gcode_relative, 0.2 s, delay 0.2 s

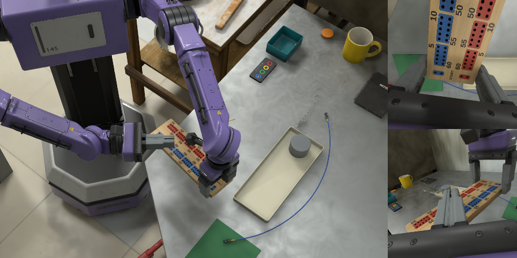R 532 208 184, 20 98 0, 98 -20 0, 1. L 654 306 139, 0 0 -100, -48 88 0, 80. Camera 1282 78 1485, -51 13 -85, 24 97 1

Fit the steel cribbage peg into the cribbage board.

T1 G91 G1 X-1.3 Y-1.5 Z-4.5 A0.0 B0.0 C0.0 S0.1
T2 G91 G1 X0.0 Y0.0 Z0.0 A0.0 B0.0 C0.0 S69.5
